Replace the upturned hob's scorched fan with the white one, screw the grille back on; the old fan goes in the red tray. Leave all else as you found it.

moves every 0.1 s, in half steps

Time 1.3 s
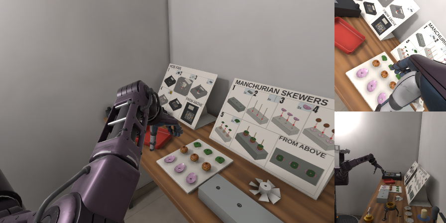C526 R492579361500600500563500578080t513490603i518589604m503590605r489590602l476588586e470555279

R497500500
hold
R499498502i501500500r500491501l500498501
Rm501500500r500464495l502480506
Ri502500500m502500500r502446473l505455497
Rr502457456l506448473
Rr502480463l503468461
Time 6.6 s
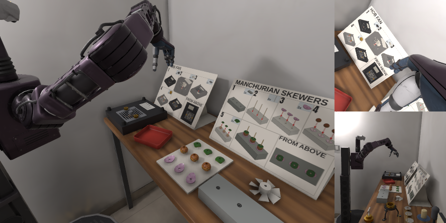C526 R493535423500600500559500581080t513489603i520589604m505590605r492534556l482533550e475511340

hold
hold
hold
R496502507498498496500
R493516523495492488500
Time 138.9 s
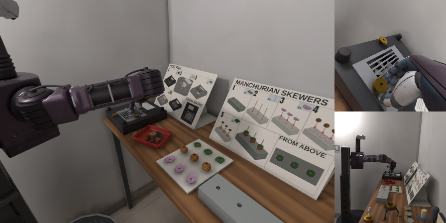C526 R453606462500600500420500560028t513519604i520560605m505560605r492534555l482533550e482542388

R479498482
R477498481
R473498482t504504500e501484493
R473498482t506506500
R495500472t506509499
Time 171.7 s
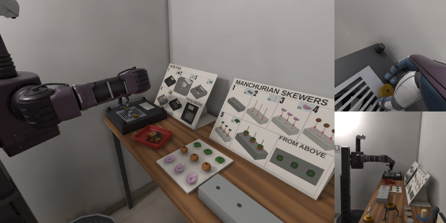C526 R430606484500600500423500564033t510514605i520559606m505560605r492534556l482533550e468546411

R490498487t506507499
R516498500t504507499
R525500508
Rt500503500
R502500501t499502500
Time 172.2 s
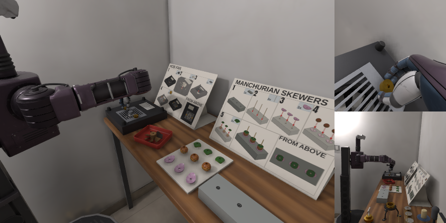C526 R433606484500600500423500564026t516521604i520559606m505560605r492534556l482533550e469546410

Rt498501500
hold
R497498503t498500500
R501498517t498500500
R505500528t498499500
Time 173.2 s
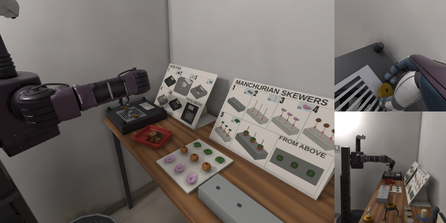C526 R430606485500600500424500564033t507513605i520559606m505560605r492534556l482533550e468547411

R472498484t507507499e501484498
R494498474t507510499e513484485
R519498466t504510499e525492471
R528500482t500503500e517502480
R522500508t498499500
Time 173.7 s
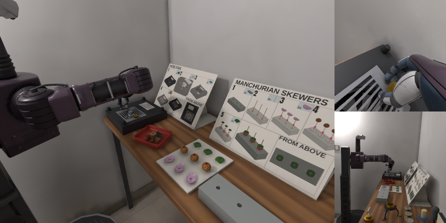C526 R432606480500600500423500564026t514522604i520559606m506563606r492534556l482533550e471544407

R519500524t498497501
R523502525m499496500
R527502521m499494499
R526500519
R498500524i499494499m500499500
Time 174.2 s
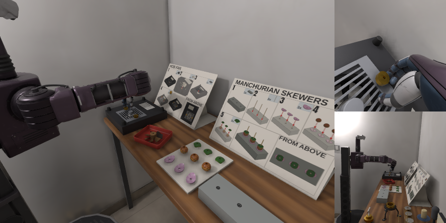C526 R437606486500600500423500564029t513519605i520564606m505558605r492534556l482533550e469548410

R468500525i499492499
R463500510m501501500
R474498491i500499500
R481498479i500501500m500501500e509484489
R478500476
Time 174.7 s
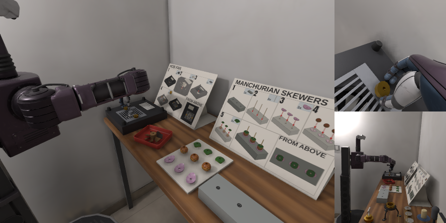C526 R431606486500600500424500564031t508515605i520559605m505559605r492534556l482533550e467547412

R470500480t506503499
R472500484t507506499
R495498475t506509499
R521498466t503508499
R528500482t500502500
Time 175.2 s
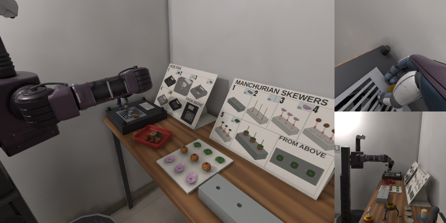C526 R431606480500600500423500564026t515521604i520559605m505560606r492534556l482533550e471544408

R521500510t498499500
R518500526
R522500527m499495499
R527500521t499499500m500494498
R526500519
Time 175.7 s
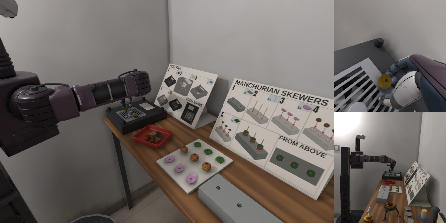C526 R436606485500600500423500564030t513520604i521566606m505559605r492534556l482533550e470548409

R499500523i498494499m500499499e483498520
R468500525i498492499m500501501
R461498512
R472498489i501500500
R481498479i501501500
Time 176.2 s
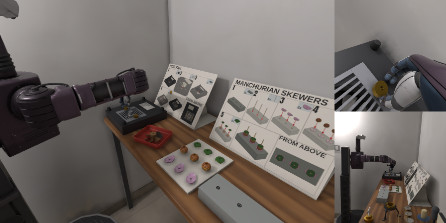C526 R432606487500600500424500564029t508517604i520558605m505559606r492534556l482533550e467547413

R478500476
R472500481t506503501
R470500483t507506500i500501500
R494498474t507509500
R521498466t504509499e527490465
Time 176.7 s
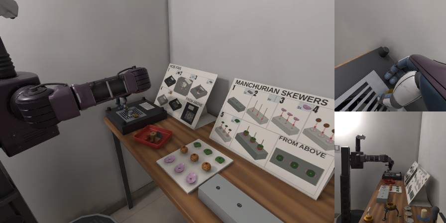C526 R429606482500600500423500564027t515520605i520560605m505559606r492534556l482533550e469545410

R530500483t500502500e516500482
R521500510t498499500e499508502
R518500526t497498500e491510511
R522502527t498498500m499495498
R527500521
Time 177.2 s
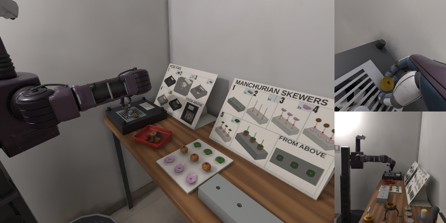C526 R435606484500600500423500564030t513519604i521564605m505561605r492534556l482533550e470546409

R525500516i499497500m499495498
R499500523i499494500m500499500
R468500528i498491499m500501500
R461500512i499495499m500502501
R472498489i500499500
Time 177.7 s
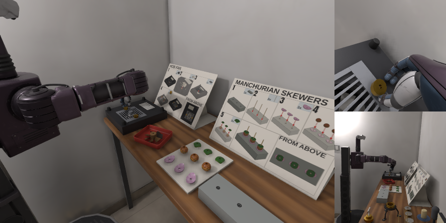C526 R432606489500600500423500564028t511517605i519558605m505559605r492534556l482533550e466548413

R483498477i501502500
R478498476
R470498483t506504500i500501500e501484498
R472500484
R494498474t506509499
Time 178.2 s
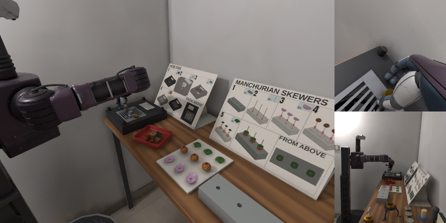C526 R428606483500600500423500564030t513517605i520560605m505560605r492534556l482533550e468545411

R521498466t503509499
R530500483t500502500
R521500510t498499500
R518500526t498497500m500497499
R522502527m500495499
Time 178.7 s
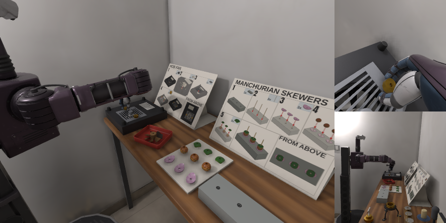C526 R433606483500600500423500564029t513520604i520561605m505563606r492534556l482533550e471546408

R527500521t499499500m500494498
R526500519m500495499
R499502523i499494499m500499500
R468502525i499492499m500501500e475496529
R461498509
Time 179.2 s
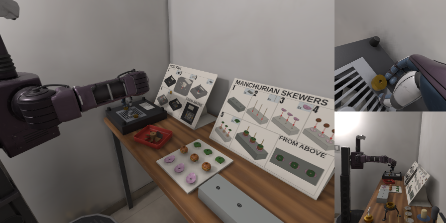C526 R433607489500600499423500564027t513519604i520559605m505559605r492534556l482533550e467548412

R472498489i500500501m500501500
R481498479i500501500
R480498478t504502500
R477498478t506503501
R481498479t507506500
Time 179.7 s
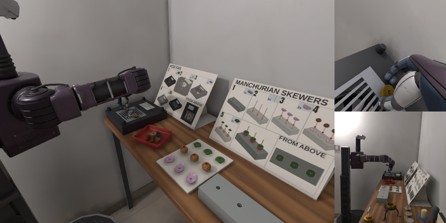C526 R429606484500600500423500564032t512515605i520559605m505559605r492534556l482533550e468545411

R502500491t506508499
R523500507t503506499
R522500508t499501500
hold
R497500500t497499500
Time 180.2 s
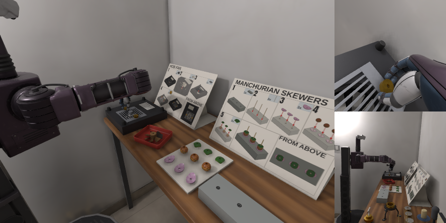C526 R433606484500600500423500564026t514520604i520559605m505559605r492534556l482533550e469547410

hold
Rt499499500
R493500489
R484498473e510484488
R488498474e510484488
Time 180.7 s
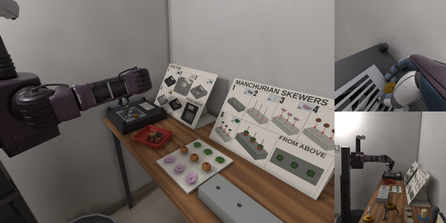C526 R431606481500600500423500564027t513519604i520559605m505560605r492534556l482533550e470545408

R505498494
R518500513
R523500522
R527500523m499496500
R531500519i500499500m499495499
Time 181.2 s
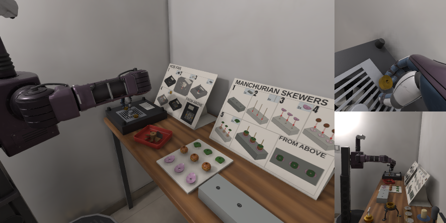C526 R435606485500600500423500564030t513519604i521565606m505560605r492534556l482533550e470547409

R514500520
R481500526i499493500m501500500
R460500519i499493499m500501500
R467498498i499498500
R480498483
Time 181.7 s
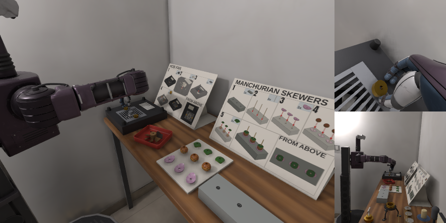C526 R432606488500600500424500564029t509517605i520558605m505559605r492534556l482533550e467548413

R481498479i500501500
R474498481t505503500
R469498484t506505500
R481500479t507508499i500501500e506484492
R510500467t505510499e521484476
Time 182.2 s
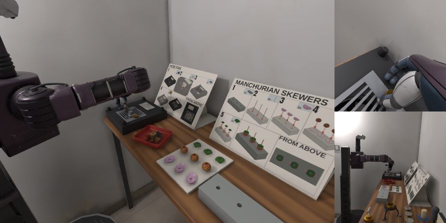C526 R428607483500600500423500564028t514519604i520559605m505560605r492534556l482533550e469545411

R529498472t501505499
R525498498t499500500
R517500520t498498500
R519500527
R525500524m500495499
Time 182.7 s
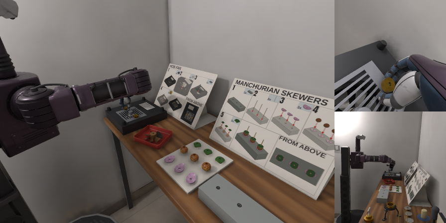C526 R434606484500600500423500564030t513519604i520562606m505562605r492534556l482533550e470546409

R530500517m500495499
R513500519i499495500
R481500526i499492499m500500501
R462500520i499492499m500501500
R467500498i500498499m500501500
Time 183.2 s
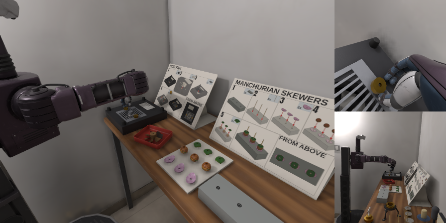C526 R433607489500600499423500564027t512518604i519557605m505559605r492534556l482533550e466548413

R479498482i500501500
R480498478
R477498478
R477498478t505505500e506482492
R492498485t506508500e505484494
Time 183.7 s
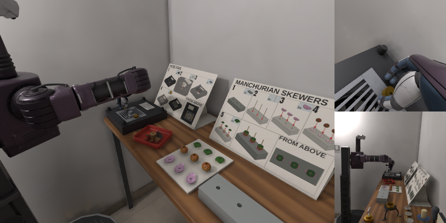C526 R429606483500600500423500564030t513517604i520559605m505559605r492534556l482533550e469545410

R516498500t504507500
R526500509t502504500
Rt499502500
R502500501t498501500
Rt498500500
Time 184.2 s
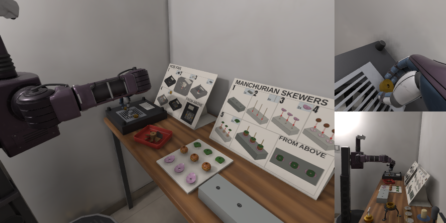C526 R432607484500600500423500564025t514521605i519559605m505559605r492534556l482533550e469546410

Rt498499500
Rt498500500i500496500m500495500
Rt499500500
hold
Rt500503500i501500500m500499500
Rt500507499i500498500m500498499r500500499
Rt501512497i499496499m500496498r500500497l501500498
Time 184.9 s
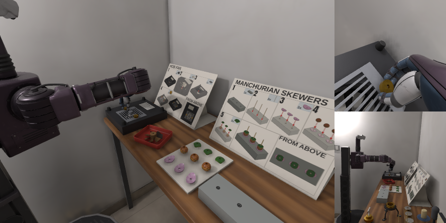C526 R432607484500600500423500564022t513521605i520556605m505556605r492534556l482533550e469546410

R497500500500504500500t501508498i499497499m500496498
R497500500500522500500t501508498i499496499m500495498
R497498500501542498500r500500498l500500498
R497498500500550500500t501509498i500496499r500500498
R497498500500546500500t501510498r500500498l500500498e484436507
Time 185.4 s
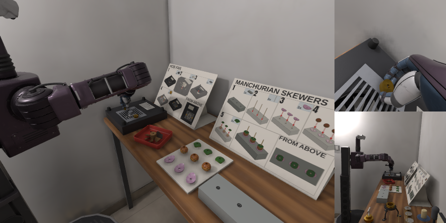C526 R432607484500600500441500581021t513522604i520556605m506556605r492534552l482533547e469539409

R497498500500542500500i500495499m499494499r500500498l501501498
R497498500500540500500t501511498r500500498e470438514
R497498500500542500500t501511497i499495499r500500498l500501498e471452512
R496500499498544499500t502512497m500495498r500501498e484476507
R496500499498548499500e503508500
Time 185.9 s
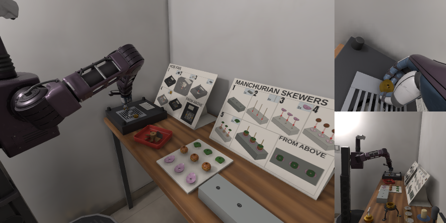C526 R432607484500600500475501597020t511523604i521555605m505555605r492534549l482534544e463526412

R497500500500554500500e515534497
R500500500502566501500t504512497m500493498r500501499l500501499
R499498502502568501500
R497498500501546498500
Rt505512497r499501499
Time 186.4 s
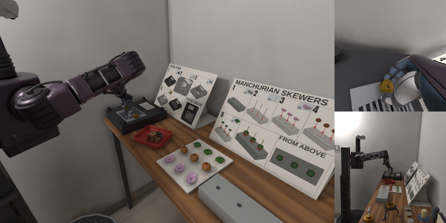C526 R433606484500600500524500597020t510523604i520555605m505555605r492536548l482535543e464532413

R497500500500504500500
hold
hold
R494500500500520500500e496514507
R494500500500542500500t506513497i498494498m500495498
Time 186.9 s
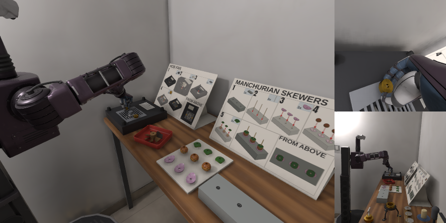C526 R433607484500600500534500594019t510523604i521555605m505554605r491536547l482535543e463533414

R494498500500552500500
R496498502500548500500
R497500500498530499500
R498500499498512499500
hold
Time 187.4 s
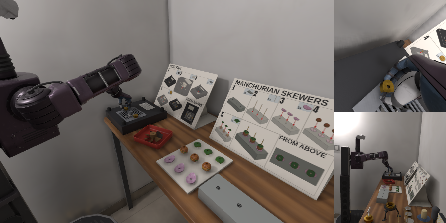C526 R432607485500600500558500581020t511523605i520555605m505555605r491536547l482535543e459535418

hold
Rt503507499i500498500m500497499
Rt500499500i500499500m500499500
Rt500498500i500502500m500502500
Rt500496500i500504500m500504500
Rt501493500i500508500m500508500r500500501l500500501
Ri500508500m500507500r500500503l501498502
Rt501496500i500504500m500504500r500499504l500498504
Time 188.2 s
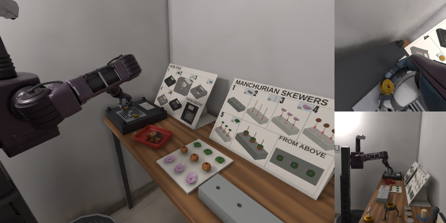C526 R432607484500600499558500581036t512515605i520564605m505564606r491536549l482534544e459535418

Rt501499500r500498506l500499503
Rl500500502
Rl500501503
Rr500500502
Rl500500501
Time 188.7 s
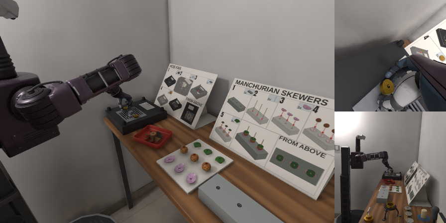C526 R432607484500600499558500581036t512515605i520563605m505564606r491534555l481534549e459535418

Rl501500501
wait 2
R498468499t500489500i500512500m500511500l500499501
R501438496498498496500m500512500
R513428479497492492500
R525438461493488486500
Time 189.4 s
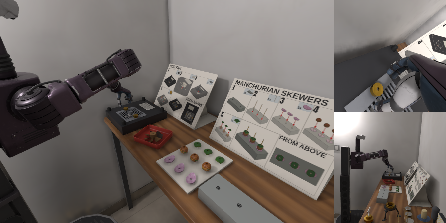C526 R434597483503600499556499583057t512505605i520575605m505575606r491534555l482533550e460529415

R541452446493484481500t500498500
R550466435490482478500e530456447
R555474429488482477500e532460441
R554474428488482477500e530464437
R554474428488482477500e530470434
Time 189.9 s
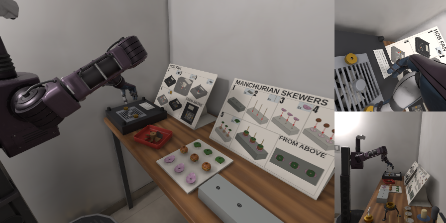C526 R447588466522597493542497591060t512503605i520575605m505576606r491534555l482533550e469518401

R554474428490480475500e530472428
R554476428490480475500e527474426
R555476426488482477500
R554474428488482477500
R550476435490482478500
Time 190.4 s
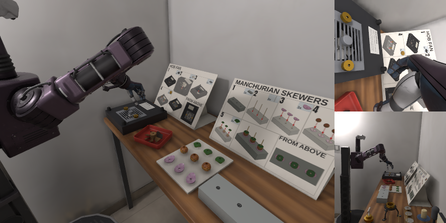C526 R463581447544589490525499597060t512503605i520575605m505576606r491534555l482533550e476512380

R531486458493490486500
hold
R499498502498500499500
hold
hold
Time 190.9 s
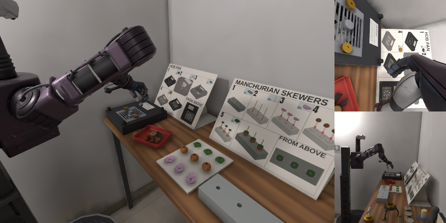C526 R467579442550586490520500598060t512503605i520575605m505576606r491534555l482533550e478512373

hold
hold
R497500500
hold
hold
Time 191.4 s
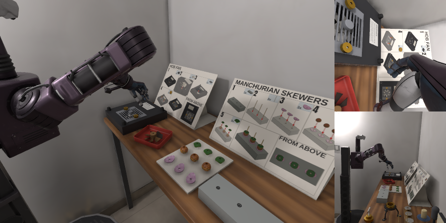C526 R467579442550586490520500598060t512503605i520575605m505576606r491534555l482533550e478512373

hold
hold
hold
hold
hold
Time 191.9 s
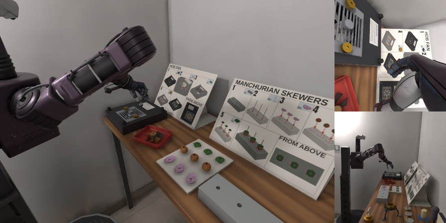C526 R467579442550586490520500598060t512503605i520575605m505576606r491534555l482533550e478512373

done
